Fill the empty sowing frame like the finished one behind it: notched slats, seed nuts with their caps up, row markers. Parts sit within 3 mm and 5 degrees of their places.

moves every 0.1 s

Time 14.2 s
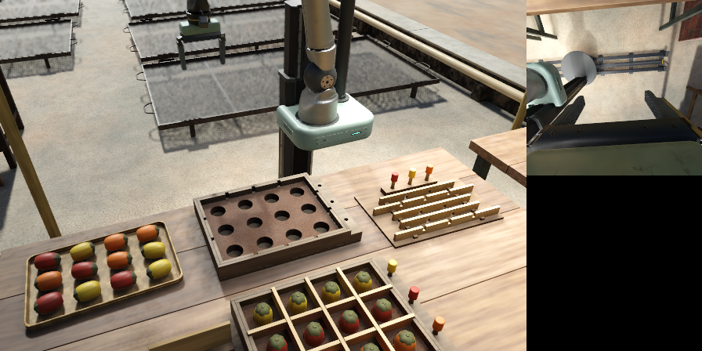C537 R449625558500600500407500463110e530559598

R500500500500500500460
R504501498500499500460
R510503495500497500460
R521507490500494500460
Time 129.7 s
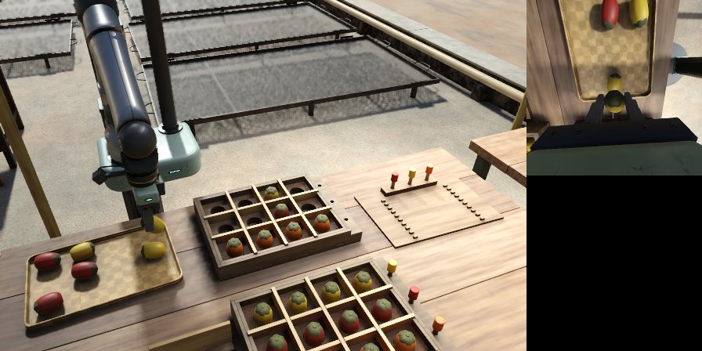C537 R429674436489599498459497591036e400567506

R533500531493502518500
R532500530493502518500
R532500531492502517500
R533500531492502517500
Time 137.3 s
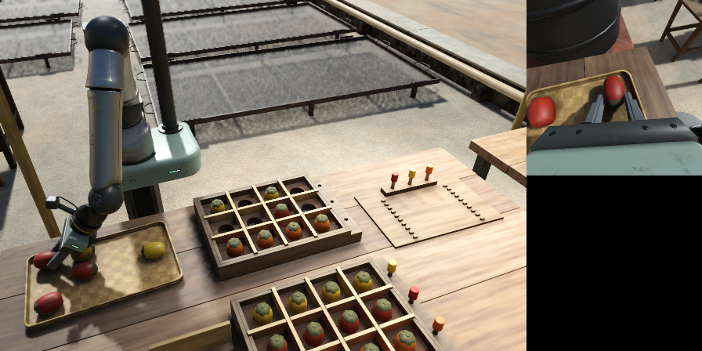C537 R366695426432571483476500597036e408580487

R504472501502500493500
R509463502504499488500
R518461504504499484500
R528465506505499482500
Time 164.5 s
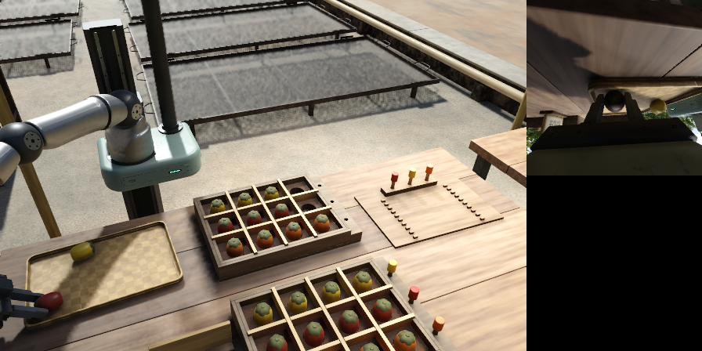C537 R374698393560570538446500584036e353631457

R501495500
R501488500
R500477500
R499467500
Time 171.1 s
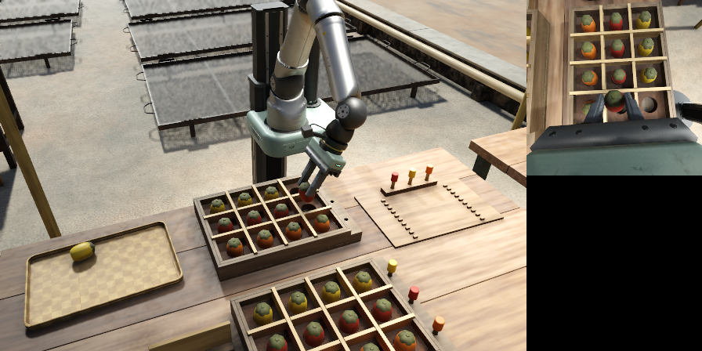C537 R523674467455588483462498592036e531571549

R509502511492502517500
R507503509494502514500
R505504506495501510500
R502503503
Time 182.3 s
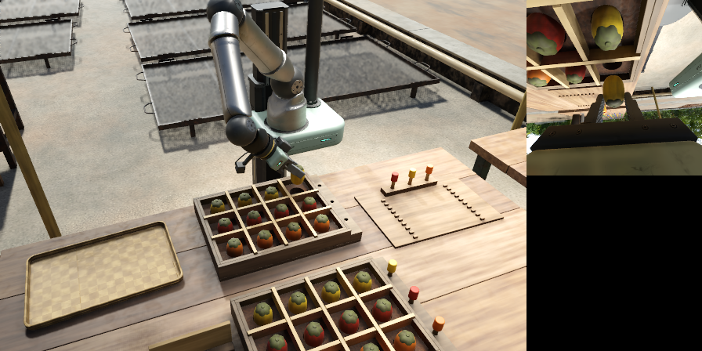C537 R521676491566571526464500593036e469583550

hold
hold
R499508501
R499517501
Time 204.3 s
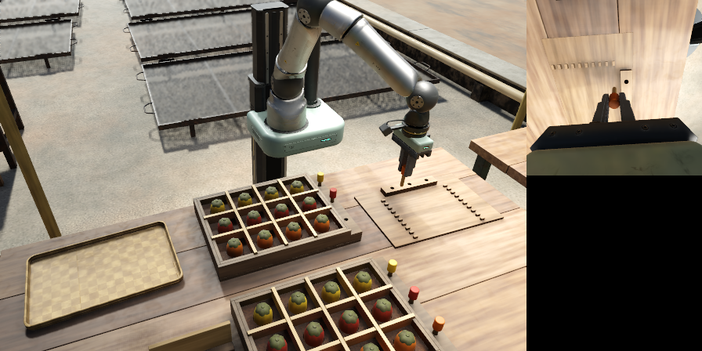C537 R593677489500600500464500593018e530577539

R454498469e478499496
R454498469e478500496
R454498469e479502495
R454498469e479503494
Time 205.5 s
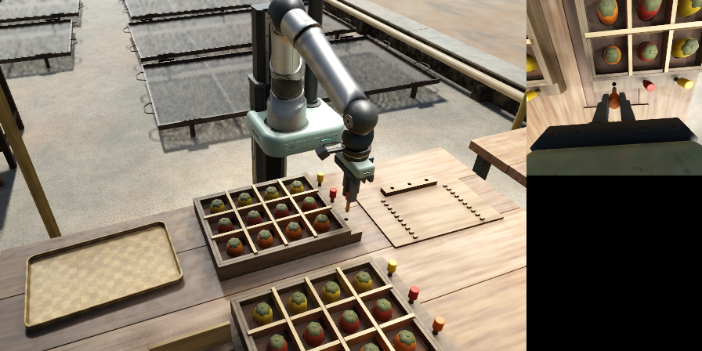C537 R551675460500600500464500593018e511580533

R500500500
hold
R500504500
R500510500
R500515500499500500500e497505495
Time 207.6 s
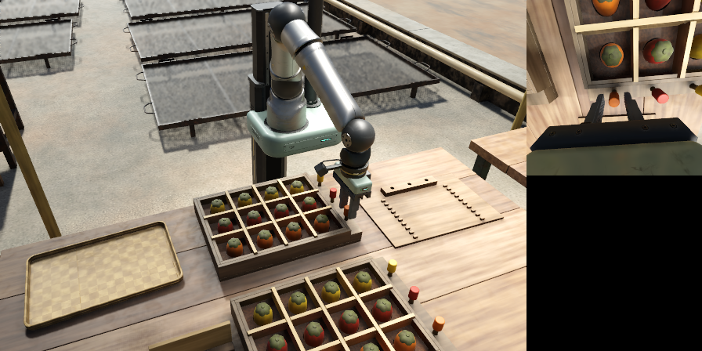C537 R551686460500600499464501593036e511584528

R499467500
R498455502500500500540e497485518
R496450511500500500540e495480525
R492452522500500500536e496476533
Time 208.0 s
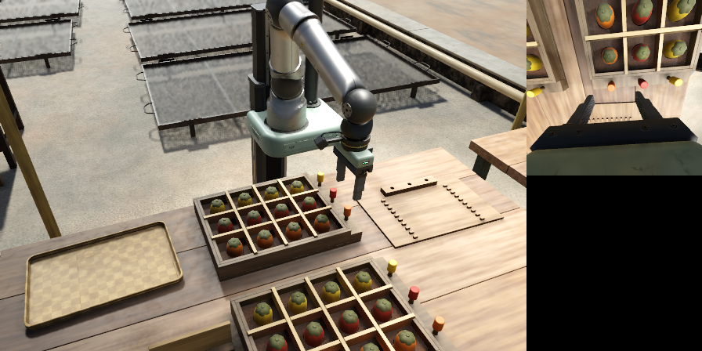C537 R550667464500600499464501593080e510577537

R488463533
R486474538
R488484532
R492491521
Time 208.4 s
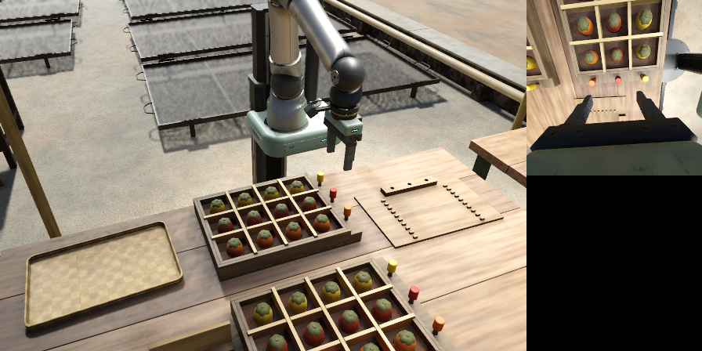C537 R544657478500600498464502593080e509567554

R496497509
hold
hold
hold
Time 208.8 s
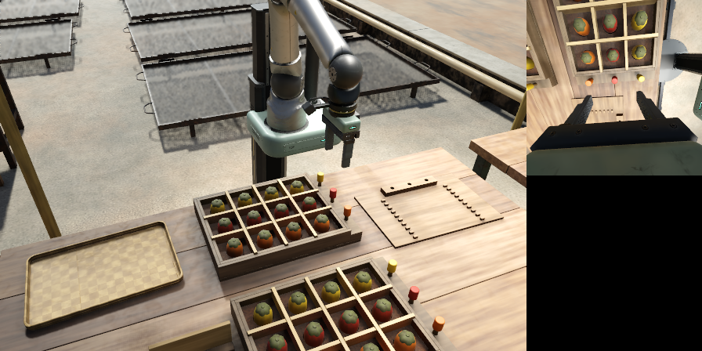C537 R544656479500600499464501593080e509566557

hold
hold
hold
hold
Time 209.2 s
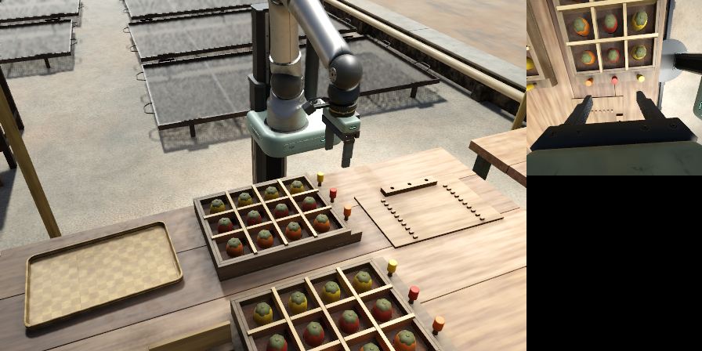C537 R544656479500600499464501593080e509566557

hold
hold
hold
hold
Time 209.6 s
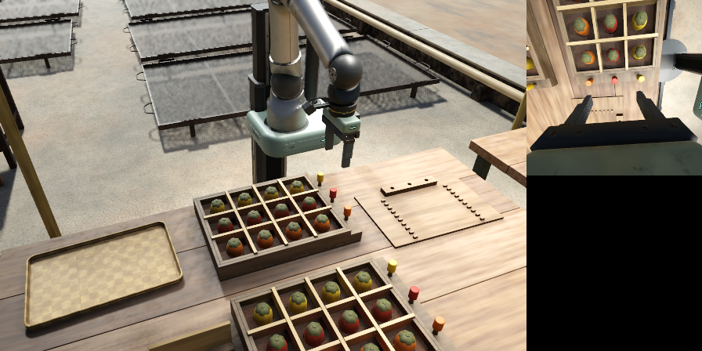C537 R544656479500600499464501593080e509566557

done
